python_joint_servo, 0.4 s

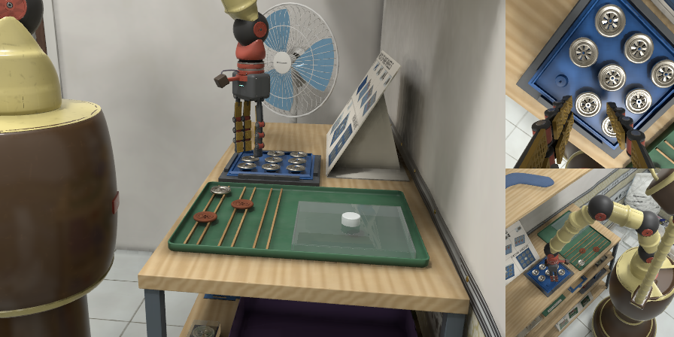R joints -28 18 41 93 0 28 -3, 490 241 60, 0 0 -100, 51 -86 0, 51. Torso joints 257. Camera 394 -989 388, 8 95 -30, 100 -8 0
arm.servo_j([-0.483, 0.308, 0.708, 1.629, -0.002, 0.493, -0.047])
arm.gripper.move(0.051)
torso.move(0.257)

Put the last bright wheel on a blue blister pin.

arm.servo_j([-0.393, 0.179, 0.733, 1.762, -0.001, 0.462, 0.125])
arm.gripper.move(0.058)
